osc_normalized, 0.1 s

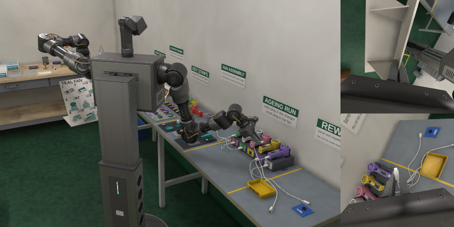R 109 -709 1019, 10 -66 -75, -96 15 -25, 12. L 332 416 1197, -31 -39 -87, -54 -67 50, 3. Base. Camera -1430 -696 1782, 88 28 -38, 30 -96 -1

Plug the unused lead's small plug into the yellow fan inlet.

[0.135, 0.022, -0.067, 0.018, 0.092, 0.236, 1.00, 0.000, 0.000, 0.000, 0.000, 0.000, 0.000, 0.99, 0.000, 0.000, 0.000]
